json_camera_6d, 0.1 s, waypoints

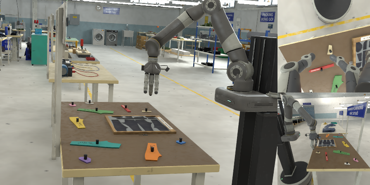R 72 -8 2245, -6 99 13, -4 13 -99, 46, tips 0 -40 176, 30 124 156, 0 29 178, -30 124 156. Base. Camera 524, 6 -98 -19
{"arm": {"position": [0.072, -0.008, 2.245], "rotation": [0.997, 0.067, -0.027, -0.035, 0.132, -0.991], "gripper": 0.046, "thumb": [0.000, -0.040, 0.176], "index": [0.030, 0.124, 0.156], "middle": [0.000, 0.029, 0.178], "ring": [-0.030, 0.124, 0.156]}, "base": [0.000, 0.000, 0.000]}

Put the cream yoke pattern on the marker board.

{"arm": {"position": [0.066, -0.002, 2.232], "rotation": [0.995, 0.072, -0.070, -0.078, 0.126, -0.989], "gripper": 0.034, "thumb": [0.000, -0.032, 0.174], "index": [0.030, 0.122, 0.158], "middle": [0.000, 0.016, 0.174], "ring": [-0.030, 0.122, 0.158]}, "base": [0.000, 0.000, -0.001]}
